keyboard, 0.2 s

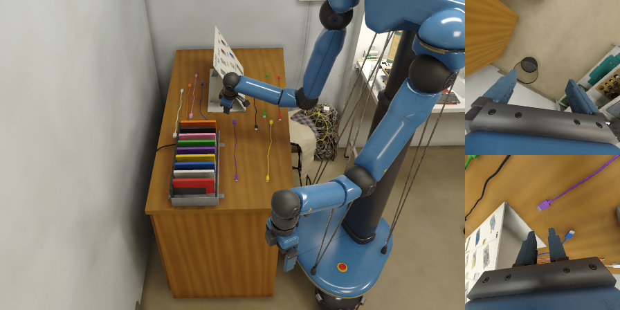R -36 1081 1483, -9 92 39, -41 32 -86, 25. L 125 987 636, 0 100 0, 42 0 -91, 94. Base. Camera 1915, -1 68 73, 100 1 0

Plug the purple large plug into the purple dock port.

R> d4 r1 s1 k1 e8 j2
